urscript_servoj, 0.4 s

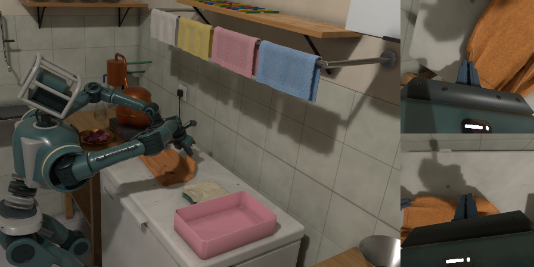R joints 112 22 -112 76 -90 57 42, 646 -90 81, 53 11 -84, 26 -96 4, 4. L joints 111 22 -118 73 -74 58 -28, 624 109 35, 33 -15 -93, -92 -29 -28, 3. Torso joints 261. Base. Camera -292 -1583 927, 51 77 -39, 85 -52 8
servoj([1.9499, 0.3803, -1.9566, 1.3339, -1.5723, 0.9954, 0.7258]) # right
rq_move(246) # right
servoj([1.9348, 0.3916, -2.0532, 1.2787, -1.2852, 1.0107, -0.4898]) # left
rq_move(247) # left
set_torso([0.261])
set_base([0.000, 0.000, 0.0000])

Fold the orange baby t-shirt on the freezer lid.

servoj([2.0468, 0.4464, -1.9961, 1.5985, -1.7146, 1.0146, 1.0514]) # right
rq_move(241) # right
servoj([1.9684, 0.4786, -2.0616, 1.4450, -1.3899, 0.9081, -0.5634]) # left
rq_move(243) # left
set_base([0.000, 0.000, -0.0001])
